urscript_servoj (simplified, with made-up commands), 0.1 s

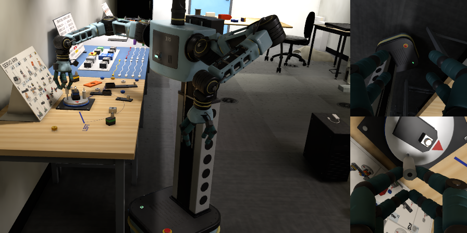R joints 99 86 -110 103 -90 74 91, 425 -434 105, 7 6 -100, -27 96 4, 12, tips 19 -13 131, 19 16 131, -19 6 128, -19 -6 128. L joints 30 121 -54 123 115 -62 162, 280 437 137, -6 -17 -98, 94 -34 0, 54, tips 19 35 131, 19 -35 131, -19 -35 131, -19 35 131. Torso joints 701. Base. Camera 1052 1287 674, -58 -73 -37, -80 60 6
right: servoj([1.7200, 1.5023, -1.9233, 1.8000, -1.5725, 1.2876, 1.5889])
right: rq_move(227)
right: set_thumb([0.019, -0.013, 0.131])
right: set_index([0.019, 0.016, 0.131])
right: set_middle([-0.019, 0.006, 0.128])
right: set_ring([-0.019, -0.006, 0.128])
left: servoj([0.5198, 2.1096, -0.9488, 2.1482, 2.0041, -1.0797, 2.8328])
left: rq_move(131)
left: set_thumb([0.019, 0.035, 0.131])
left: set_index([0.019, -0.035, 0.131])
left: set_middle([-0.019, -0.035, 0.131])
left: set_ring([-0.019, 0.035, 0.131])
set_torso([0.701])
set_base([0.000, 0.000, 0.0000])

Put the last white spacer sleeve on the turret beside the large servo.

right: servoj([1.6776, 1.4849, -1.9468, 1.7824, -1.5843, 1.2219, 1.5889])
right: rq_move(255)
right: set_thumb([0.019, -0.005, 0.128])
right: set_index([0.019, 0.001, 0.125])
right: set_middle([-0.019, 0.003, 0.126])
right: set_ring([-0.019, -0.003, 0.126])
left: set_index([0.019, -0.035, 0.132])
left: set_middle([-0.019, -0.035, 0.132])
left: set_ring([-0.019, 0.035, 0.132])
set_base([0.000, 0.000, 0.0002])
